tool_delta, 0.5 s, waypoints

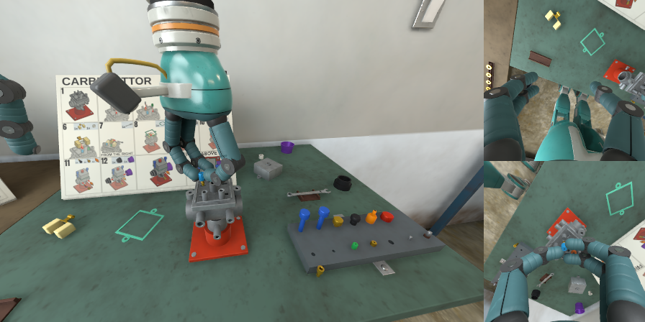R -50 130 187, 0 100 0, -80 0 60, 0, tips 0 -9 130, 12 9 131, -12 6 129. L -272 62 132, 0 100 1, 88 0 48, 80, tips 0 49 146, 12 -48 146, -12 -48 146. Base. Head -9 29. Camera 281, 0 48 88, 100 0 0

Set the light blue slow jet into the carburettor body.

R500500506500500500501t500502498i500497499m500500500 L500500500500500500501t500500500i500500500m500500500 B500500500 E501500
